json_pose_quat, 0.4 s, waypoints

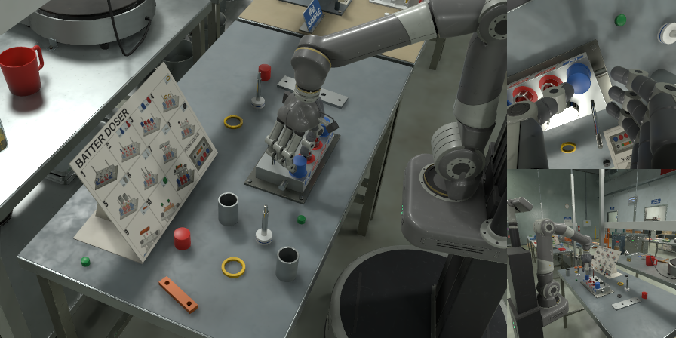R 460 84 943, 7 8 -99, 59 80 10, 50, tips 0 -38 176, 30 35 178, 0 35 178, -30 35 178. Base. Camera 352 1274 2017, 13 -71 -69, -98 -20 3
{"arm": {"position": [0.460, 0.084, 0.943], "rotation": [0.019, 0.313, 0.949, 0.047], "gripper": 0.050, "thumb": [0.000, -0.038, 0.176], "index": [0.030, 0.035, 0.178], "middle": [0.000, 0.035, 0.178], "ring": [-0.030, 0.035, 0.178]}, "base": [0.000, 0.000, 0.000]}

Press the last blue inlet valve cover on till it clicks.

{"arm": {"position": [0.470, 0.099, 0.931], "rotation": [0.018, 0.312, 0.949, 0.047], "middle": [0.000, 0.036, 0.178]}}
